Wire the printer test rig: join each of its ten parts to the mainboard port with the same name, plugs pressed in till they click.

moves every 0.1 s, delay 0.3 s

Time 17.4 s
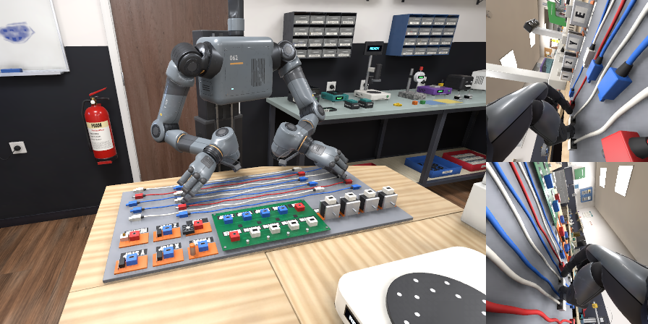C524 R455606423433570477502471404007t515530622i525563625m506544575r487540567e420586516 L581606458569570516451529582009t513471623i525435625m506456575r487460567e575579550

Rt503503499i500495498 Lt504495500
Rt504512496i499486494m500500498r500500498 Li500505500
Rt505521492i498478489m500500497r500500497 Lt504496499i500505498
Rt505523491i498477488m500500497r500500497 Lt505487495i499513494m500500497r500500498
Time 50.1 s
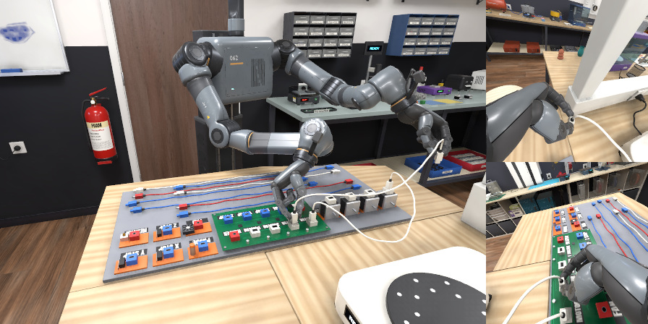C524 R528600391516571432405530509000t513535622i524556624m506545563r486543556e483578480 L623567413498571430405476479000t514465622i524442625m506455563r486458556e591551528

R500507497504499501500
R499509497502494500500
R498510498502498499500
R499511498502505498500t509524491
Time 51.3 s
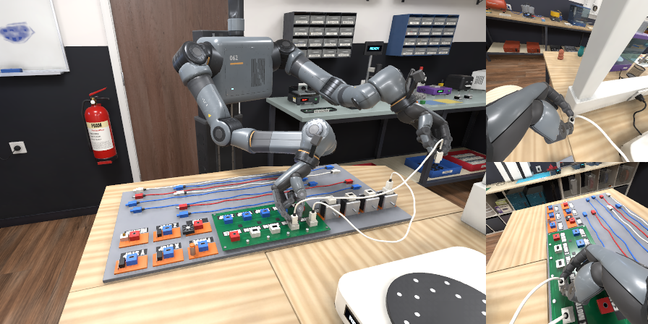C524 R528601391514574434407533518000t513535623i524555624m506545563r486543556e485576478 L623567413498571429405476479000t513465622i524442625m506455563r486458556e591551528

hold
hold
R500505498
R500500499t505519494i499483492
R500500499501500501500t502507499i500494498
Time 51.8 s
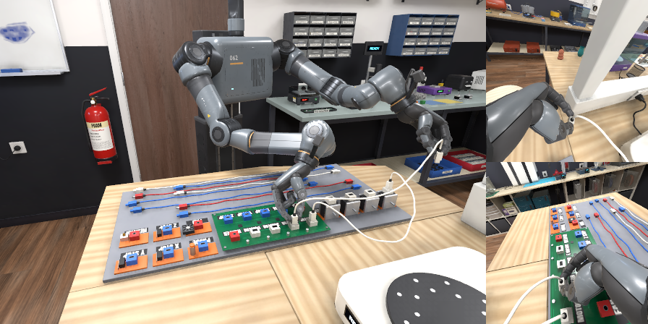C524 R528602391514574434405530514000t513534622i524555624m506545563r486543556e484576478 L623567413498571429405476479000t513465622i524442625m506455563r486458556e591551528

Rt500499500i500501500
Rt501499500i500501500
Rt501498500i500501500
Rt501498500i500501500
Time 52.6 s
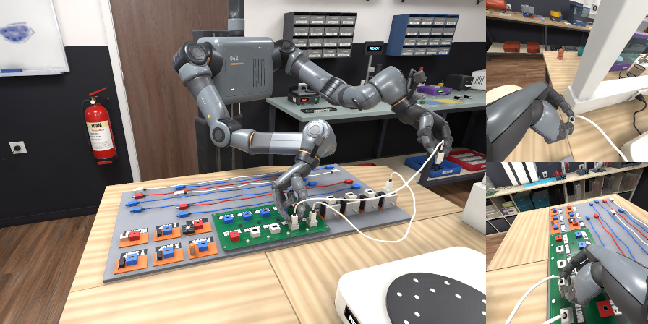C524 R528601391513575435405529514004t513531623i525558624m506545563r486543556e484576477 L623567413498571430405476479000t513465622i524442625m506455563r486458556e591551528

Rt501500501m500500506r500499505
Rt501500501
R500499501m500500503r500500502
R500498502
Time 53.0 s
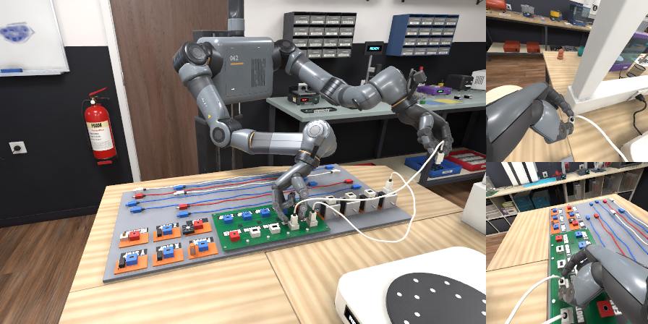C524 R528601391513575435405529514011t516527623i525565624m506544569r487541563e484576477 L623567413498571430405476479000t513465622i524442625m506455563r486458556e591551528

R499497505
R495491513500499500500
R492484520501496501500
R489484521502491503500
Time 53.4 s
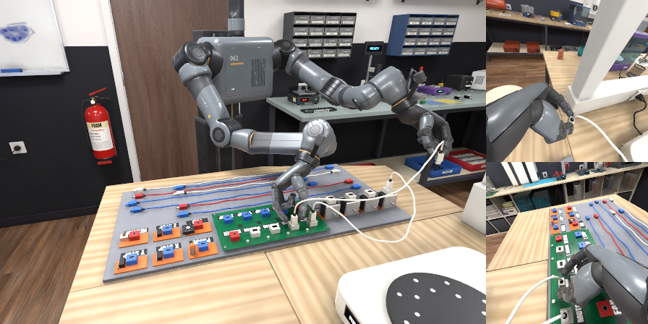C524 R528601391513575435405529514011t516527624i525565624m506544574r487540566e484576478 L623567413498571430405476479000t513465622i524442625m506455563r486458556e591551528

R486488517503486505500
R483491514504483507500e473512504
R481493512504483507500 L498500500
R480495511505484507500 L492501500500499500500
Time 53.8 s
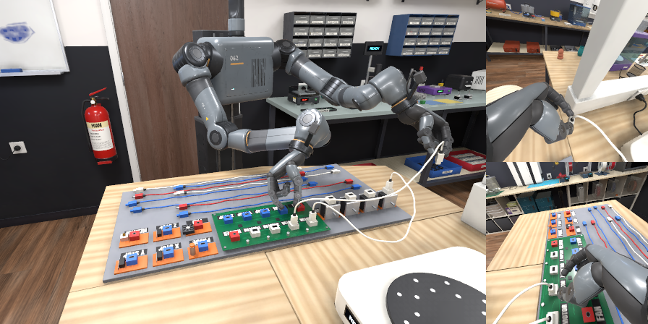C524 R525595398516576437404527507011t516527624i525565624m506544574r487540566e480581482 L623567413498571430405476479000t513465622i524442625m506455563r486458556e591551528

R480496510505484507500t500504500i500499501 L483503501500497500500
R479496509504484508500t501506500i500497501 L474504501500496500500
R478497509504484508500t500506500i499496500 L469505501500495500500
R478498508505484508500t500505500i499493500 L467505501500494500500
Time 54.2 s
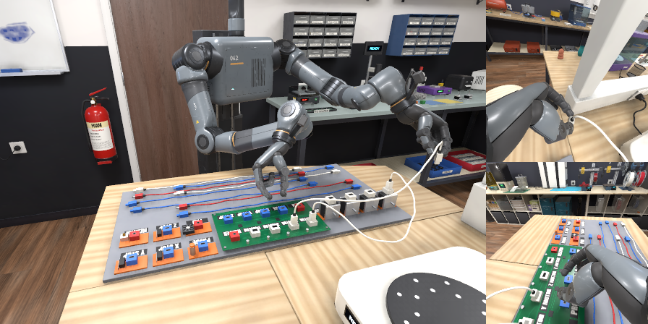C524 R518592404523582447403517484011t516527624i525565624m506544574r487540566e468586484 L622567413498571430405476478000t513465622i524442625m506455563r486458556e590551528

R478498507505485509500t500505500i500494500 L466506502500493500500e489506494
R479498507505485510500t500502499i500498499e479503505 L466506502500494501500
R480497508505485510500t501509498i500492497m500500499r500500499e483503510 L466505501500494501500
R480497508505486510500t500501500i500498500m500500501r500500501e487503513 L467506502500494500500t504492498i499509497
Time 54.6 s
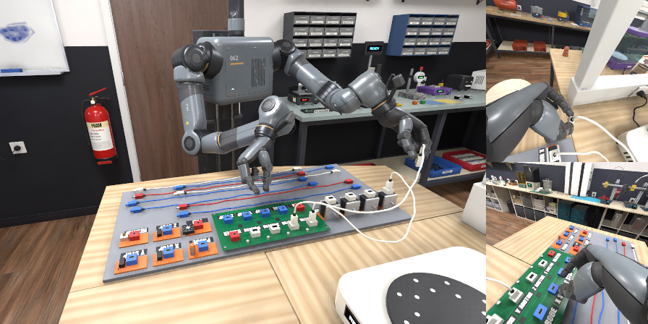C524 R508591409525588459408508461002t517534624i525561625m506544574r487540566e456588486 L610570413504571430407476471000t513465622i524442625m506455563r486458556e586555527

R480497508504486510500r500500501e492504516 L466506502500494500500
R480498508504486511500e492504515 L466506501500494500500
R480498508505487512500e491503512 L467507501501494500500
R480497508504487513500e491502510 L468510501501494500500
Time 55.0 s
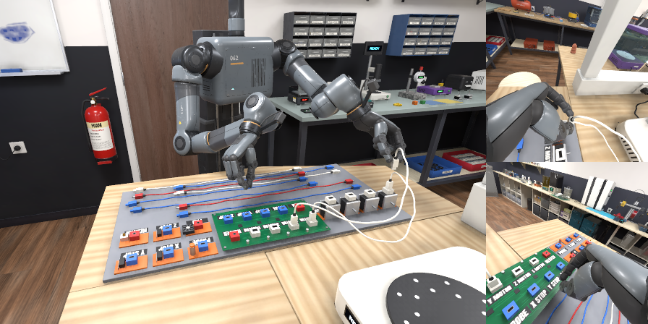C524 R499590413519594471419498441000t517540623i524554624m506544574r487540566e448589490 L595572414510571430411476463000t514465622i524442625m506455563r486458556e580557523

R481498508504487513500e491502512 L469513501500494500500
R481498508504488513500e491501511 L473516502500494500500
R481498509504489513500e492501511 L477518502500495500500
R481498509503489514500e491501511 L484518501
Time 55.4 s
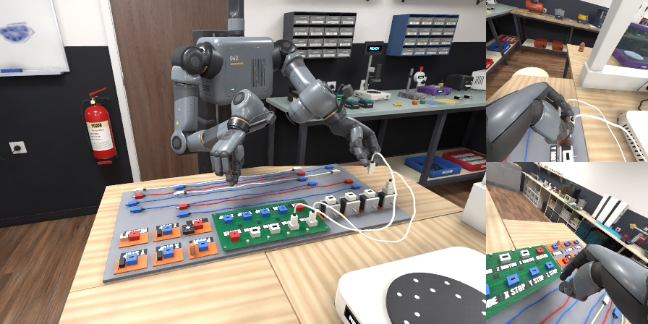C524 R489589417507598480435490425000t517538624i524556625m506544575r487540567e444591496 L580576415517571432414476454001t514465622i524442625m506455563r486458556e572559519

R482498509503489515500e491500512 L490515500
R482498509503490516500e491499512 L495511500500500501500
R483499509502491514500e491500513 L496509501
R490500506501494509500e495500509
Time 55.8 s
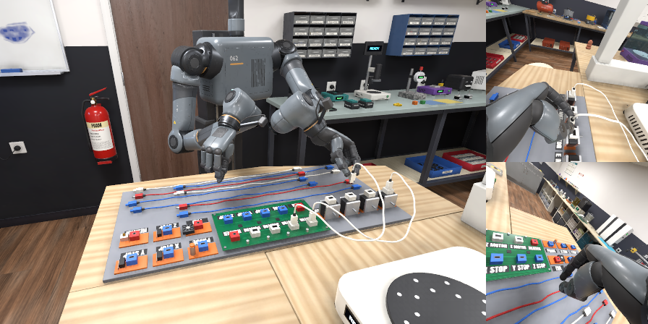C524 R480588421490598486452483414000t517537624i524556625m506544575r487540567e440591501 L570583416522571433418476448001t514466622i524442625m506455563r486458556e564561517

R497500502 L499501500
hold
hold
R500500500
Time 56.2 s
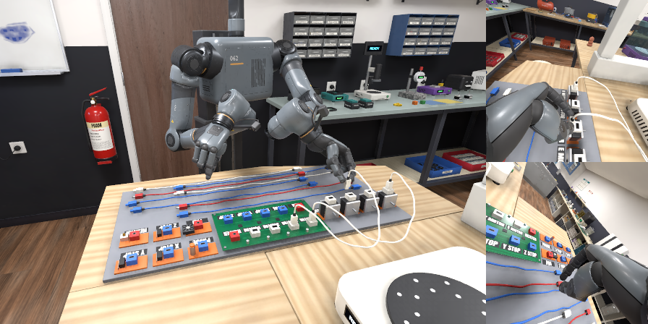C524 R473588424473595486467478408000t517537624i524556625m506544575r487540567e437591506 L569587416521571433418476448001t514466622i524442625m506455563r486458556e563562518

hold
L500500499
L502501494499499499500
L503502489498497499500e497491492
L503502489498497500500e498489491
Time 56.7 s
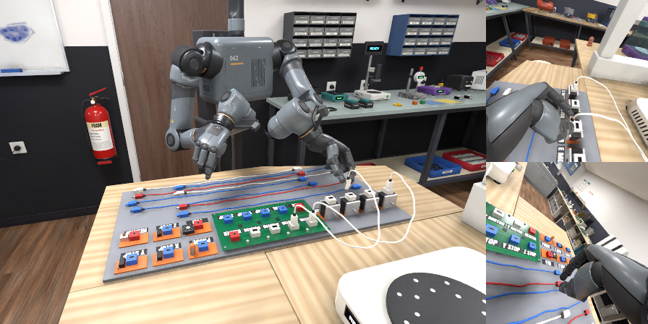C524 R473588424472595486468477408000t517537624i524556625m506544575r487540567e437591506 L569587415521571433418476448001t514466622i524442625m506455563r486458556e563562518

L502502492499498500500e499490493
L501502496499499500500
L501503499
L500504500
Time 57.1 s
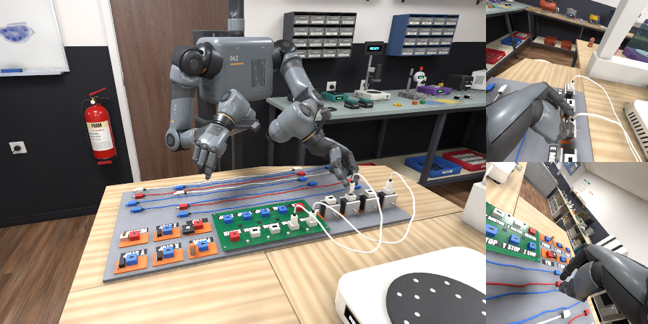C524 R473588424472595486468477408000t517537624i524556625m506544575r487540567e437591506 L570588412524570432420475446001t514466622i524442625m506455563r486458556e562559515

L500505500t502491498e502498499
L501507499500499501500t501490497i499510496e503497499
L502508499500499502500t502487496i499513495e501500500
Lt503485495i499515494
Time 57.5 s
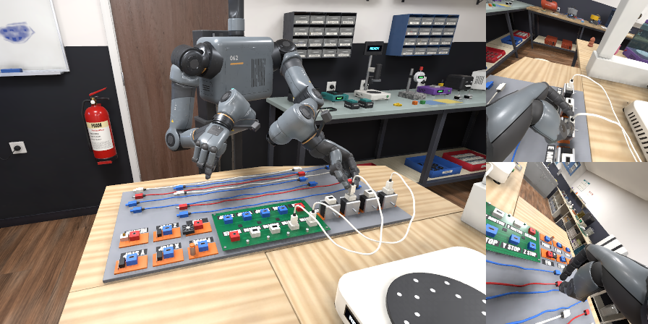C524 R473588424472595486468477408000t517537624i524556625m506544575r487540567e437591506 L570589411524569432420475446001t515466622i524442625m506455563r486458556e561558514

Lt504482494i499516493
Lt504479492i499518492
Lt504477491i498520490
hold
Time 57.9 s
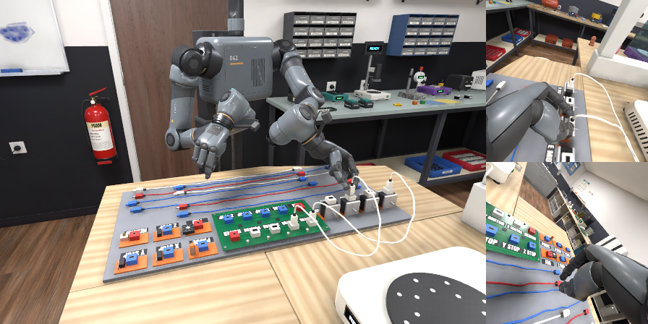C524 R473587424472595486468477408000t517537624i524556625m506544575r487540567e437591506 L570590411524569431421473445000t514466622i524443624m506455563r486458556e562557514

hold
Lt506477491
hold
L503506500501499502500
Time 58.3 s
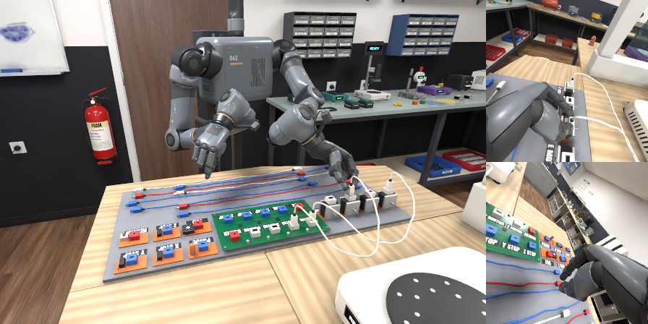C524 R473587424472595486468477408000t517537624i524556625m506544575r487540567e437591506 L570590410524569431421473445000t512465622i524444624m506455563r486458556e562557514

L503506499501496504500
L504506499501495506500e492500497
L504507500501501504500e502503503
L505509500501505502500t508477491i498519491
L505510500501501502500
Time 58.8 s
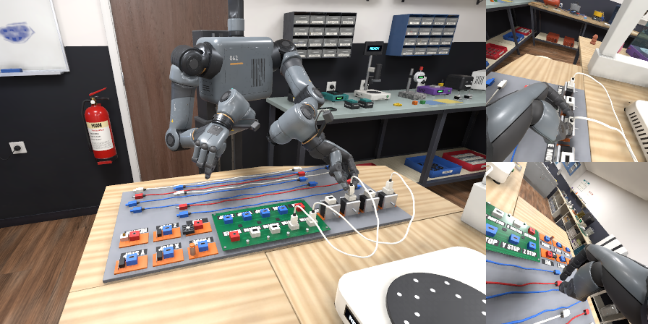C524 R473587424472595486468477408000t517537624i524556625m506544575r487540567e437591506 L570590410524569431422472445000t512465622i524444623m506455563r486458556e561557513

L504511499501495503500
L504512498501494503500e488501496
L504513498501495504500i499517492e488503498
L505514498501496504500t507478492i498520490e489503499
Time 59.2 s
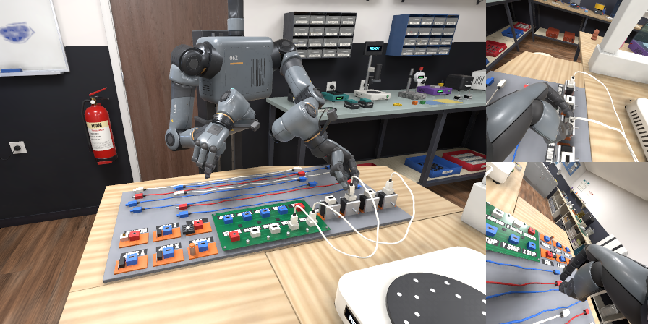C524 R473587425472595486468477408000t517537624i524556625m506544575r487540567e437591506 L570590411520570431423467445000t512466622i524445623m506455563r486458556e562557514

L504514499501497503500
L502511499502501499500
L502510498502504496500e505500501
L502510498502503497500e506499500
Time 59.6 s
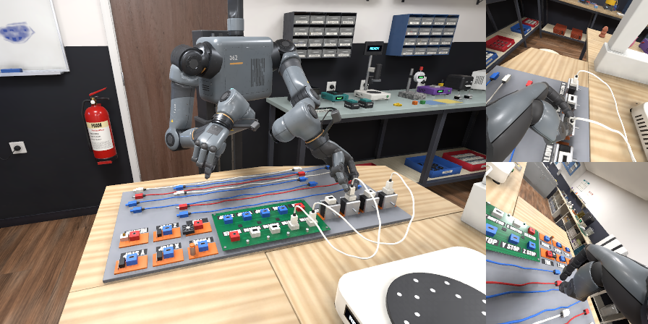C524 R472587425472595486468477408000t517537624i524556625m506544575r487540567e437591506 L570591410521570432428464440000t512466622i524445623m506455563r486458556e558558513

L502510498502501499500
hold
hold
R499502499501499502500 L501504499
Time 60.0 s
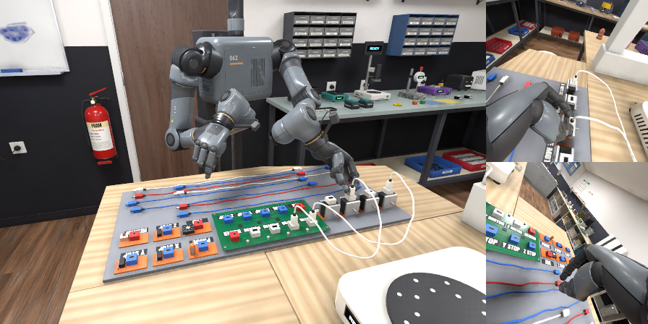C524 R473587425472595486468477408000t517537624i524556625m506544575r487540567e437591506 L571592411522570432426466442000t512466622i524446623m506455563r486458556e559558514

R497504501501498505500 L501499500t505483494i499515493
R495504502500498506500 L501499500t502494499i500505498
R494503503500498506500e496499508 Lt500501500i500500499
R494503504500497506500e500499511 Lt501502500i500499500
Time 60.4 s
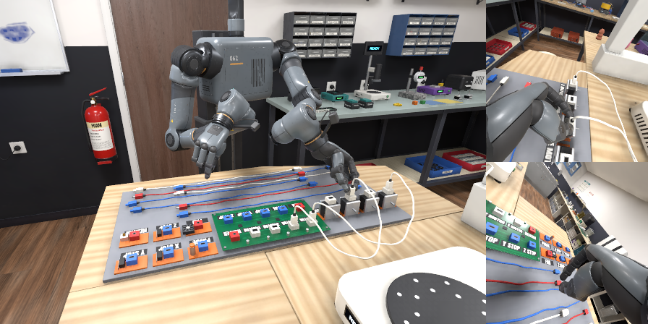C524 R472588425470595487469477408000t517537624i524556625m506544575r487540567e436591506 L570591411522571433426467441000t512466622i524445623m506455563r486458556e560558514

R495503503500497505500e498499510 L500500500t501502500i500499500
R495503503500498505500e495499506 L499499501t501502500i500498500
R495503503500498506500e493498504 L498497504t500503500i500497500
R494504504500498506500e494498506 L497491513500501500500i500497500e512505508
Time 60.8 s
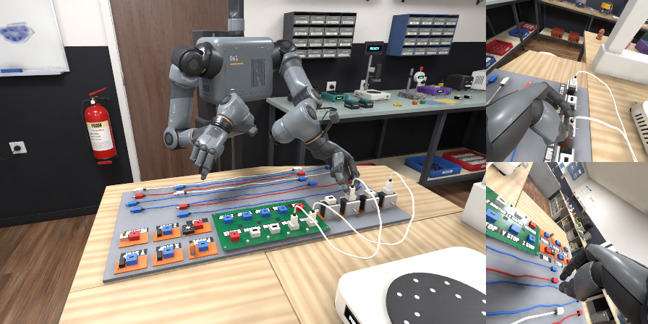C524 R469589426462591485475475407000t517537624i524556625m506544575r487540567e434591509 L571591411522571433426467441003t511469622i524443623m506455563r486458556e560558514

R494504504500498506500e496499509 L496485520501503499500t500502500m500500501r500500501
R495503504500497506500e498499510 L498487520503509498500t503501501i500497501m500501505r500501505
R495503504501497505500e498499510 L500491517506514497500t504501501i500496501m500502507r500500506
R495503504501498505500 L502494515507515497500m500501508r500501505
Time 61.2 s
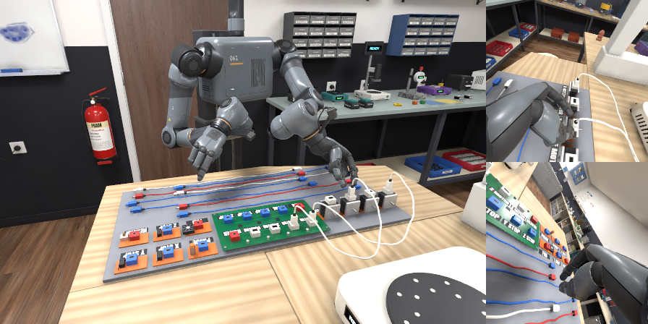C524 R467591427455588484480473406000t517537624i524556625m506544575r487540567e432590512 L569588414521571433425468442007t512472623i525440623m506455563r486458556e562559515

R494504503500498506500 L502495514507515497500t502500500m500500506r500501505
R494504503500497506500 L502495514507516496500i500498500m500499504r500501504
R495504504500497506500 L503496515508516496500t501500500r500501504
R495504504500498505500 L504496515508515496500m500500501
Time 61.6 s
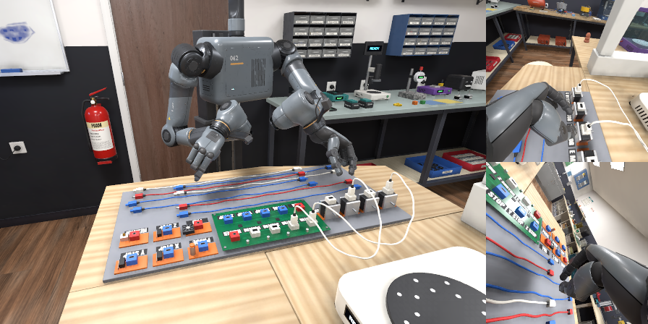C524 R464592429448584483486472405000t517537624i524556625m506544575r487540567e430590516 L569584422511576436414475456010t515473623i525436624m506457571r487459562e571562522

R495504503500498505500 L504497515508515495500m500500501
R494504503500498506500 L504499514508515495500
R494504503500498506500 L504499514508515495500e518494512
R495505503500497505500 L505498514509514495500
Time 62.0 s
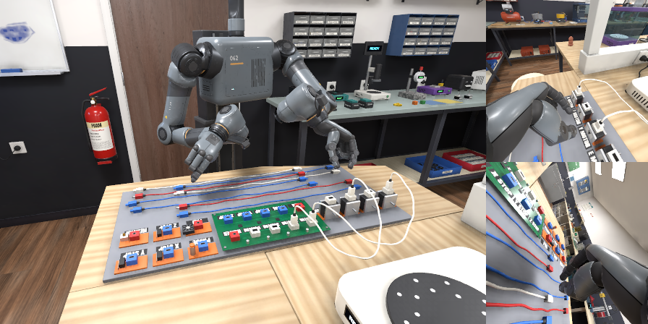C524 R462593430443580481492471405000t517537624i524556625m506544575r487540567e426588517 L570583428502582442405484473011t516473623i525435624m506456574r487460567e579563528

R495505503500497505500 L505499514509514494500
R495506503500498505500 L504500514509514494500
R496506503501499504500 L504499513509513494500
R496507503 L505499513509513494500
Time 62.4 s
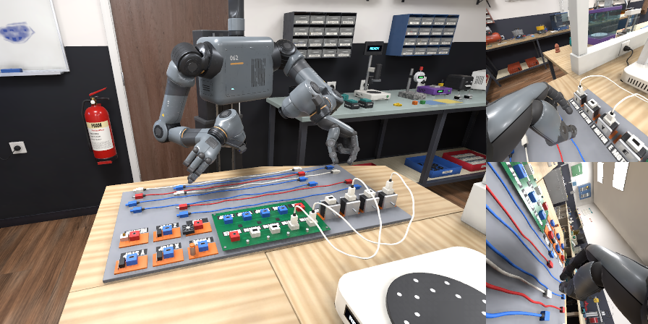C524 R459595431437574479498471404000t517537624i524556625m506544575r487540567e422586518 L572582434497588453400494494011t516473623i525435624m506456575r487460567e587561534

R497507502500500501500 L505499513510513493500
R498506501 L504499514510513492500
R499505501 L503499514510512492500e512488505
R499505500 L503500513510511492500
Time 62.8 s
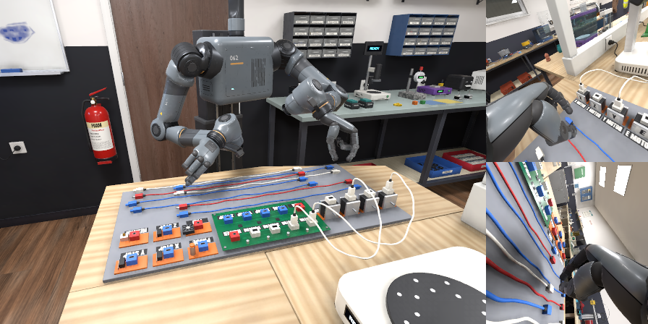C524 R457598433433571478501472404000t517537624i524556625m506544575r487540567e419585520 L574582442498595468402504518011t516473623i525435624m506456575r487460567e593558538

R500504500 L503500513510511491500
R500502500 L503501513510511491500
L503502513510511491500
L501504513510510490500
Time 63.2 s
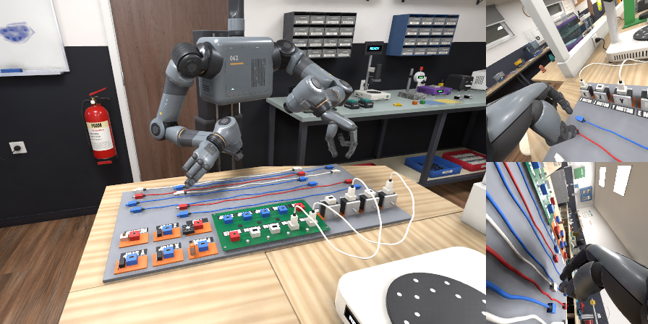C524 R456600433433570478501471404000t517537624i524556625m506544575r487540567e418585521 L576582448506598483408512537011t516473623i525435624m506456575r487460567e598554541

L502505513510509489500
L501506512510509489500
L501507511510509488500e504490498
L501509511510509488500
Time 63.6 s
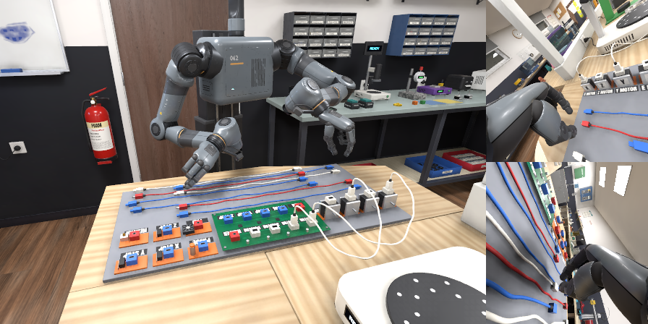C524 R457600433433570478501472404000t517537624i524556625m506544575r487540567e418585521 L577583454520598496417519553011t516473623i525435624m506456575r487460567e601550543

L500511510510508488500
L499512509510507487500
L499513508509507487500
L499514507509507486500
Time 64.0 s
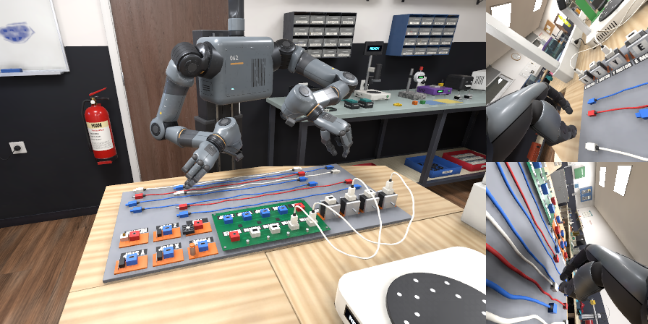C524 R457600433433570478501472404000t517537624i524556625m506544575r487540567e418585521 L578587460538592507430524567011t516473623i525435624m506456575r487460567e602547542

L499515507508506486500
L499516507507505487500e495499490
L499517507507504488500
L499516507504503493500
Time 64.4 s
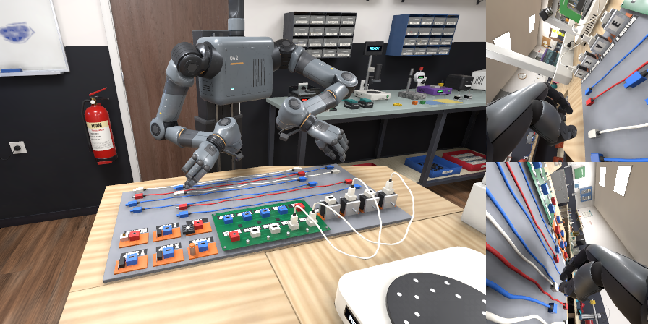C524 R457600433433570478501472404000t517537624i524556625m506544575r487540567e418585521 L579592463557581514443527577011t516473623i525435624m506456575r487460567e601546539

L500514507501501498500
L501508505
hold
L500501500
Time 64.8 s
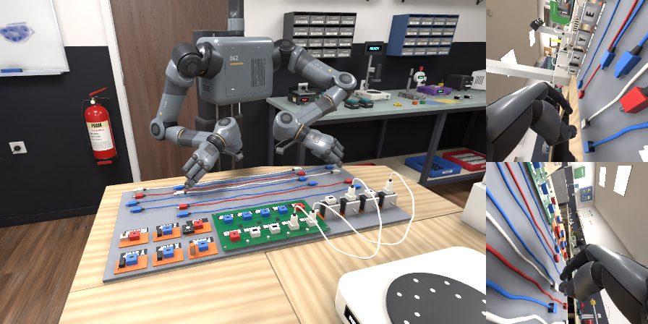C524 R457600433433571478501472404000t517537624i524556625m506544575r487540567e418585521 L579599466569571516451529582011t516473623i525435624m506456575r487460567e599547536

hold
hold
hold
R500505501500499500500
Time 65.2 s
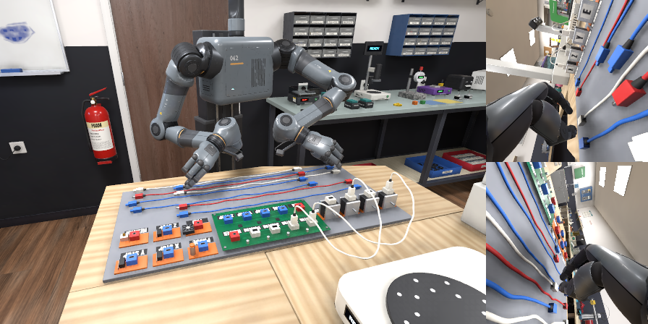C524 R457600433433570478501472404000t517537624i524556625m506544575r487540567e418585521 L579600467569571517451529582011t516473623i525435624m506456575r487460567e599548537

R500510501500498500500
R500511500
R499510500
R499509500
R500506500t500497500i500502500
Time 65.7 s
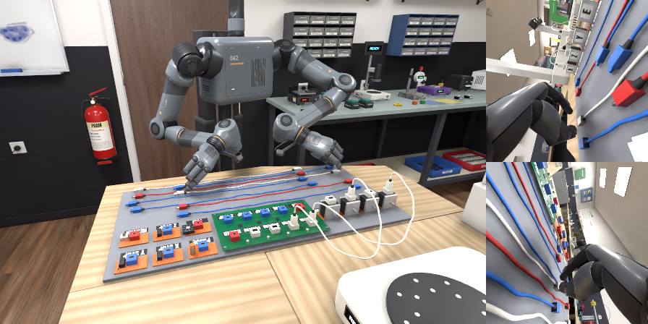C524 R457602433433570477502472404000t517537624i524556625m506544575r487540567e417584522 L579600467569571517451529582011t516473623i525435624m506456575r487460567e599548537

R499503500t500492500i501508500 L499504499
R497503499t500490500i501509500 L499508498
R494503498t500490500i501509500 L499510498
R491502498t501490501i501503500 L499510498
